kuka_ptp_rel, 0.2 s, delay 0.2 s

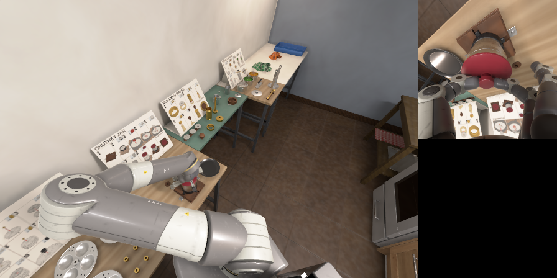R joints -63 67 -62 137 -47 -56 24, 498 18 136, 34 -3 -94, 8 100 0, 22, tips 0 -26 157, 30 94 176, 0 20 159, -30 99 175. Torso joints 927. Base. Camera 11 122 975, 61 -30 -74, -44 -90 0

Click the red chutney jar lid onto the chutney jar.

PTP_REL {A1 0.43, A2 0.71, A3 0.99, A4 -0.37, A5 1.21, A6 0.08, A7 -0.56}
GRIP(6.2)
